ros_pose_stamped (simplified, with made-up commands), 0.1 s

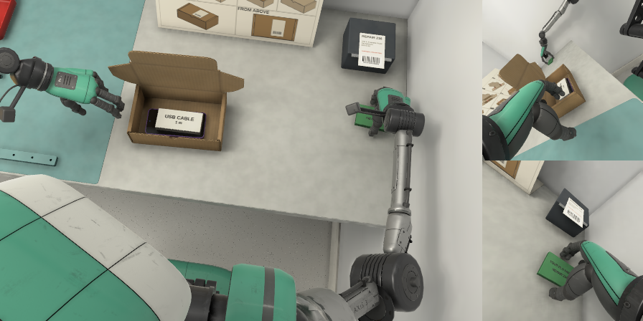R 584 -459 818, 1 0 -100, 99 -11 1, 72, tips 15 3 125, 24 91 126, 7 91 125, -10 41 66, -21 39 60. L 459 189 902, 4 -21 -98, -5 98 -21, 74, tips 15 -3 125, 23 -91 126, 6 -91 125, -10 -41 66, -22 -39 59. Base. Camera 49 -169 1829, 34 2 -94, 14 -99 3
right_pose: {position: {x: 0.5837, y: -0.4588, z: 0.8180}, orientation: {x: 0.745, y: 0.667, z: 0.003, w: 0.002}}
right_gripper: {position: 0.0725}
right_thumb: {thumb_x: 0.0147, thumb_y: 0.0033, thumb_z: 0.1245}
right_index: {index_x: 0.0242, index_y: 0.0908, index_z: 0.1257}
right_middle: {middle_x: 0.0066, middle_y: 0.0908, middle_z: 0.1251}
right_ring: {ring_x: -0.0096, ring_y: 0.0406, ring_z: 0.0659}
right_little: {little_x: -0.0213, little_y: 0.0386, little_z: 0.0599}
left_pose: {position: {x: 0.4587, y: 0.1886, z: 0.9022}, orientation: {x: -0.026, y: 0.994, z: -0.106, w: 0.019}}
left_gripper: {position: 0.0736}
left_thumb: {thumb_x: 0.0147, thumb_y: -0.0027, thumb_z: 0.1245}
left_index: {index_x: 0.0234, index_y: -0.0915, index_z: 0.1257}
left_middle: {middle_x: 0.0064, middle_y: -0.0913, middle_z: 0.1252}
left_ring: {ring_x: -0.0098, ring_y: -0.0405, ring_z: 0.0659}
left_little: {little_x: -0.0215, little_y: -0.0393, little_z: 0.0594}
base: {forward: 0.0000, left: 0.0000, turn_left: 0.000}

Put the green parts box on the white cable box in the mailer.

right_pose: {position: {x: 0.5840, y: -0.4591, z: 0.8174}, orientation: {x: 0.745, y: 0.667, z: 0.003, w: 0.003}}
right_gripper: {position: 0.0700}
right_thumb: {thumb_x: 0.0147, thumb_y: 0.0058, thumb_z: 0.1245}
right_index: {index_x: 0.0242, index_y: 0.0889, index_z: 0.1257}
right_middle: {middle_x: 0.0066, middle_y: 0.0879, middle_z: 0.1251}
right_ring: {ring_x: -0.0096, ring_y: 0.0405, ring_z: 0.0655}
right_little: {little_x: -0.0212, little_y: 0.0386, little_z: 0.0599}
left_pose: {position: {x: 0.4586, y: 0.1887, z: 0.9022}, orientation: {x: -0.026, y: 0.994, z: -0.106, w: 0.019}}
left_gripper: {position: 0.0739}
left_thumb: {thumb_x: 0.0148, thumb_y: -0.0024, thumb_z: 0.1245}
left_index: {index_x: 0.0236, index_y: -0.0906, index_z: 0.1257}
left_middle: {middle_x: 0.0064, middle_y: -0.0917, middle_z: 0.1252}
left_ring: {ring_x: -0.0098, ring_y: -0.0406, ring_z: 0.0659}
left_little: {little_x: -0.0213, little_y: -0.0394, little_z: 0.0594}
